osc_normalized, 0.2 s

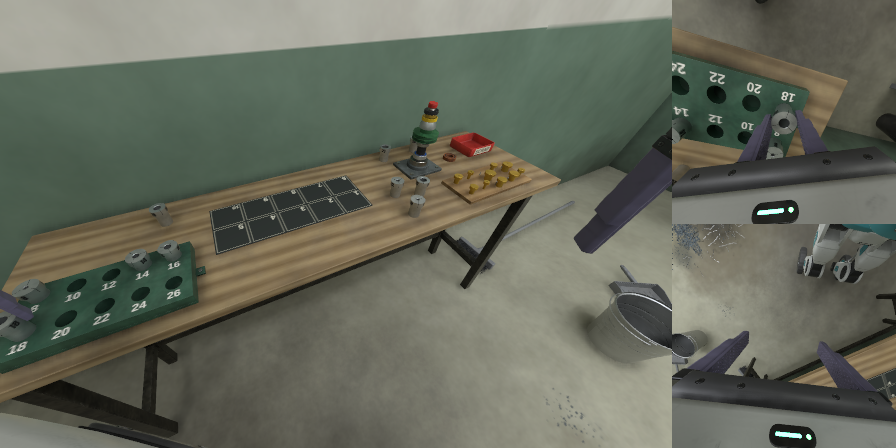R 399 -299 325, 0 0 -100, 0 100 0, 128. L 223 670 77, 4 9 -99, -87 49 1, 44. Base. Camera 150 17 538, 70 15 -70, 21 -98 0

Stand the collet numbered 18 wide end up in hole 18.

[0.000, 0.000, 0.000, 0.000, 0.000, 0.000, -1.00, -0.004, -0.003, -0.067, 0.000, 0.000, 0.000, 0.48, 0.000, 0.000, 0.000]
